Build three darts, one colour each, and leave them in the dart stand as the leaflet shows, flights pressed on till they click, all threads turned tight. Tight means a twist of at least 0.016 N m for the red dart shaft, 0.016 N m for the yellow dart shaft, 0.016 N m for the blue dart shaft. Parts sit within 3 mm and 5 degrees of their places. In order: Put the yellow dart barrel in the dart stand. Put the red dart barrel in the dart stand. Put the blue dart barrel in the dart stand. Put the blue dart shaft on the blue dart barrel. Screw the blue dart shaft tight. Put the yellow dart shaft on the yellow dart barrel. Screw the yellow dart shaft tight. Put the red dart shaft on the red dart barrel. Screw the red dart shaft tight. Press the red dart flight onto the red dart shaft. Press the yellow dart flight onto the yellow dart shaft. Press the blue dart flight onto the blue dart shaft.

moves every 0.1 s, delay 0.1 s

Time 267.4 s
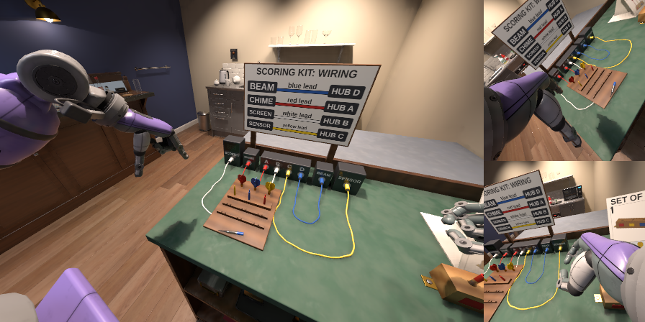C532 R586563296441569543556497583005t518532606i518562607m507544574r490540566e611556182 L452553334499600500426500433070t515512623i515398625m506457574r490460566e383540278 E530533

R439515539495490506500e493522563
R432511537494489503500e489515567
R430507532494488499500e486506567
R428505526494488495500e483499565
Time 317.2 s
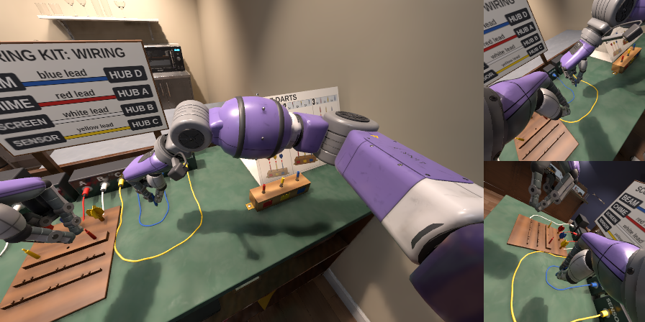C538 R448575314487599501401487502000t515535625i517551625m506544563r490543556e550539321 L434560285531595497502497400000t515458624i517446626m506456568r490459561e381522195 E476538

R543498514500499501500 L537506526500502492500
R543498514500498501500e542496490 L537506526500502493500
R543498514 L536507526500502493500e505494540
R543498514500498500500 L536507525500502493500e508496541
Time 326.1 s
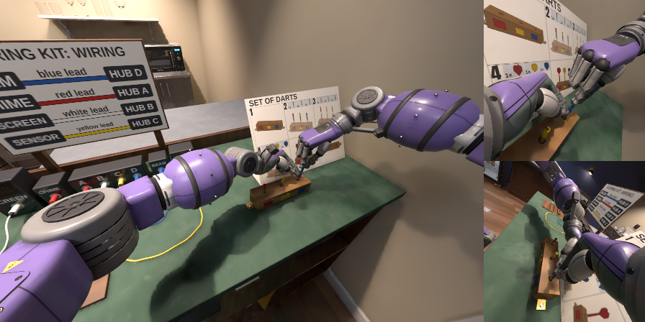C538 R548577348484599498402483490000t516536625i517553626m506545563r490543556e610534288 L545586348580558486482500402000t512456624i517449625m506456567r490459560e449551279 E476538

hold
R501500501
R501502501
hold
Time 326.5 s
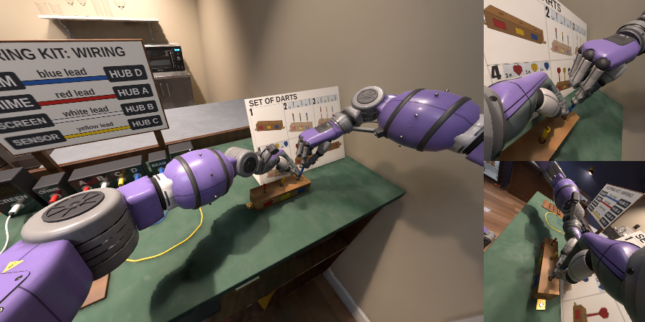C538 R548577348483599498402483490000t516536625i517553626m506545563r490543556e610534288 L545586348580558486482500402000t512456624i517449625m506456567r490459560e449551279 E476538

R500503500
hold
R501502500
R501501500
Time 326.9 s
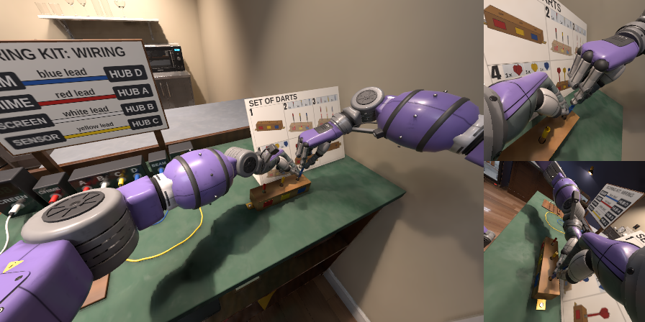C538 R548578348483599498402483490000t516536625i517552626m506545563r490543556e610534289 L545586349580558486482500402000t512456624i517448625m506456567r490459560e449551279 E476538

hold
hold
R502501500
R502500500
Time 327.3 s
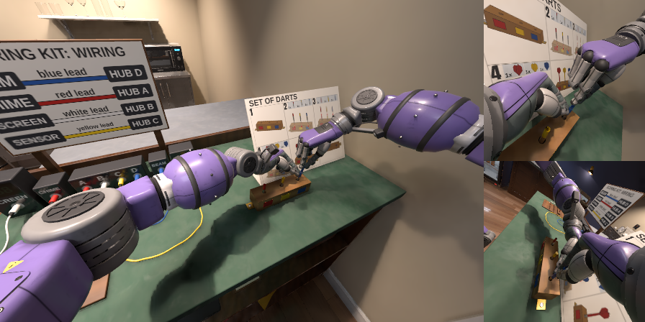C538 R548578348484599498402483490000t516536625i517553626m506545563r490543556e610534288 L545586348580558486482500402000t512456624i517448625m506456567r490459560e449551279 E476538

hold
hold
Rt500512496i501489495
hold
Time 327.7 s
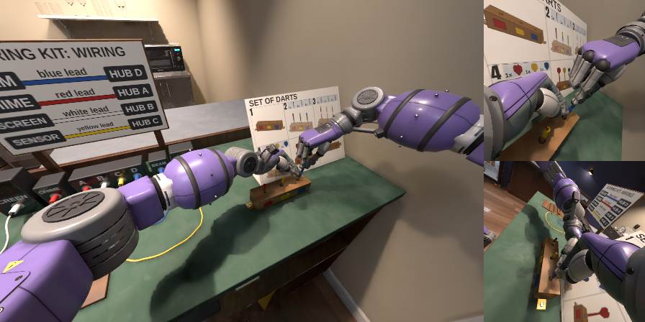C538 R548578348484599498402483490000t516537625i517553626m506545563r490543556e610534288 L545586348580558486482500402000t512456624i517448625m506456567r490459560e449551279 E476538

hold
hold
Rt501514496i502491496
Ri502491496
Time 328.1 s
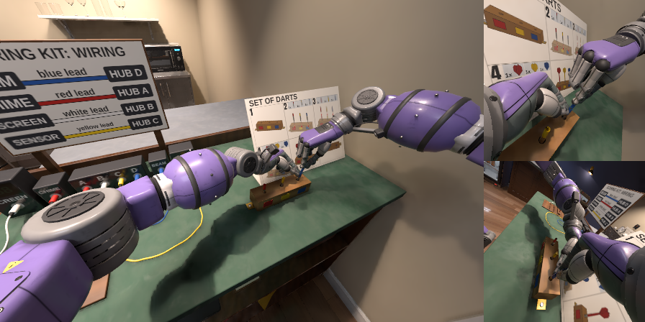C538 R548577348483599498402483490000t515535625i517551625m506545563r490543556e610534288 L545586348580558486482500402000t512456624i517448625m506456567r490459560e449551279 E476538

hold
hold
hold
hold
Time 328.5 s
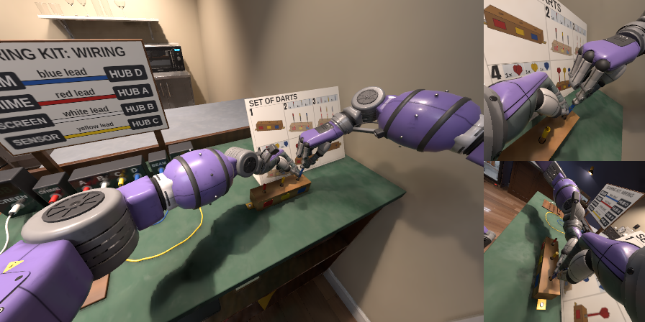C538 R548577348484599498402483490000t514535625i518550625m506545563r490543556e610534288 L545586348580558486482500402000t512456624i517448625m506456567r490459560e449551279 E476538

hold
hold
R502501501500504500500
R502501501499510500500
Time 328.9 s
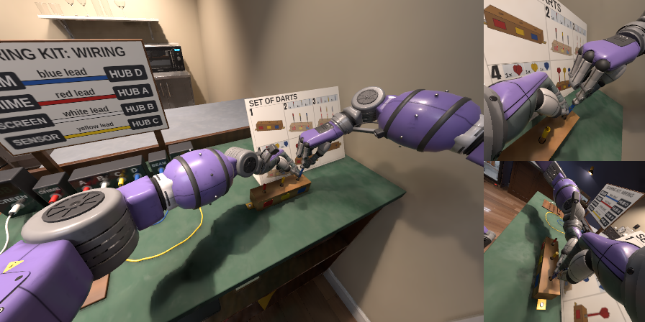C538 R548577348483599498402483491000t514535625i518550625m506545563r490543556e610534288 L545586348580558486482500402000t512456624i517448625m506456567r490459560e449551279 E476538

R502501500497514500500
R502501500497516500500
R501501500497516500500
R501501500497516499500
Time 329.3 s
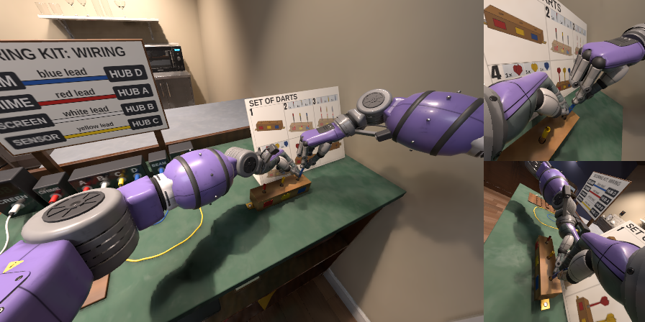C538 R549577348483599499402484511000t514535625i518551625m506545563r490543556e613532284 L545586348580558486482500402000t512456624i517448625m506456567r490459560e449551279 E476538

R501501500498516499500
R502501500498516500500
R502500500497515500500
R501501501497515500500
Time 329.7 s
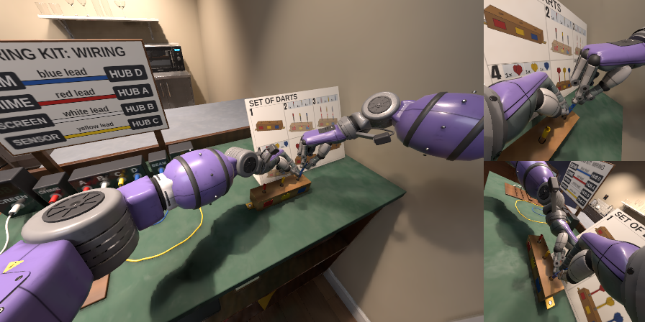C538 R549578348484599499407485534000t513536625i518551625m506545563r490543556e616530280 L545586348580558486482500402000t512456624i517448625m506456567r490459560e449551279 E476538

R501501501498516500500
R502501500498516500500
R502500500497516500500
R501500500497516500500
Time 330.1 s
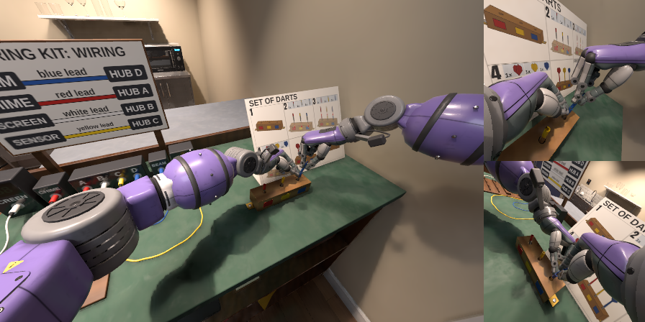C538 R549578348484599499417487554000t513535625i518551625m506545563r490543556e617528276 L545586348580558486482500402000t512456624i517448625m506456567r490459560e449551279 E476538

R501501500497516500500
R501501500498516500500
R501500500498515499500
R502500500497515499500
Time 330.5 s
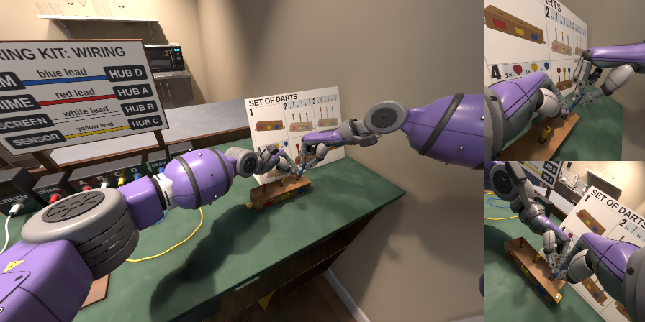C538 R549578348483599499432489573000t513535625i518550625m506545563r490543556e618526273 L545586348580558486482500402000t512456624i517449625m506456567r490459560e449551279 E476538

R502501500498512500500
hold
hold
hold
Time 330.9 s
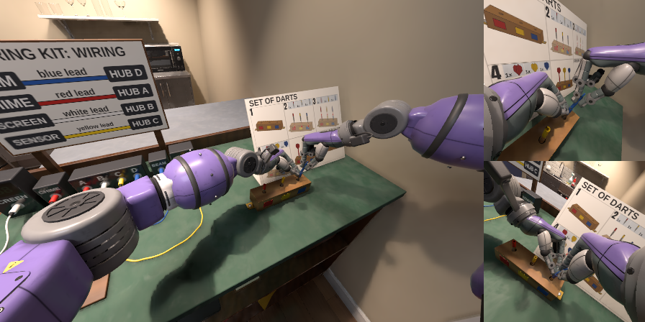C538 R549577348484599499443491581000t513535625i518550625m506545563r490543556e619525272 L545586348580558486482500402000t512456624i517449625m506456567r490459560e449551279 E476538

R501501500499505500500
R501501500497514500500
R501501499496521499500
R501501499496523499500
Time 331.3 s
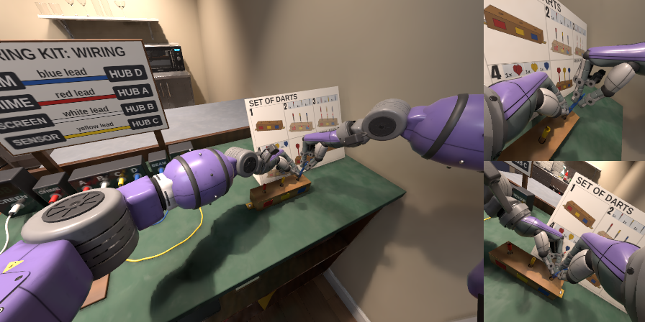C538 R549578348483599499454493588000t513535625i518550625m506545563r490543556e619525272 L545586348580558485482500402000t512456624i517449625m506456567r490459560e449551279 E476538

R501501500496524500500
R502501500496524500500
R501501500496524500500
R501500500496523499500
